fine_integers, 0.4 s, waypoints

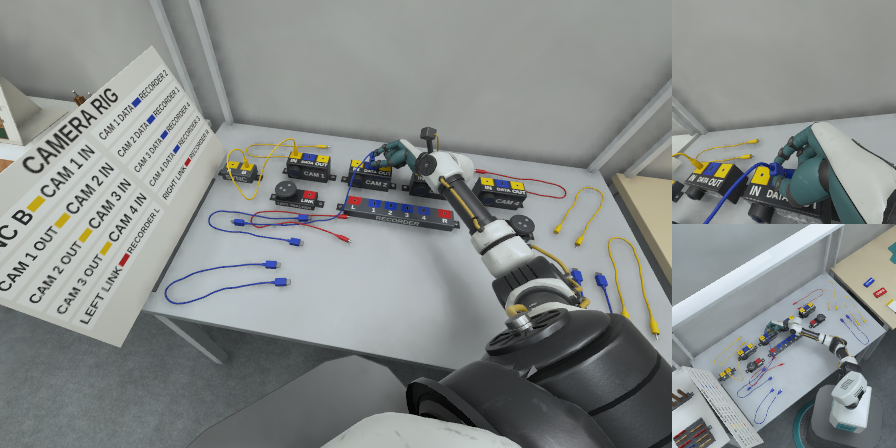R 585 -454 861, 53 67 -51, 78 -62 -1, 2, tips 14 35 124, 22 59 126, 6 45 62, -10 43 56, -22 42 50. Base. Head -29 50. Camera 87 -42 1403, 52 -31 -80, -48 -88 3
58549,-45398,86126,-21740,-10357,-12201,203,1363,3509,12360,2232,5929,12607,649,4495,6225,-992,4344,5553,-2202,4171,5042,0,0,0,-4993,8669

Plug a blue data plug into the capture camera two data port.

58549,-45398,85726,-21741,-10352,-12200,0,2011,6400,11059,2072,3136,11210,647,4500,6222,-998,4282,5610,-2170,4170,5043,-4,-1,-3,-4995,8668
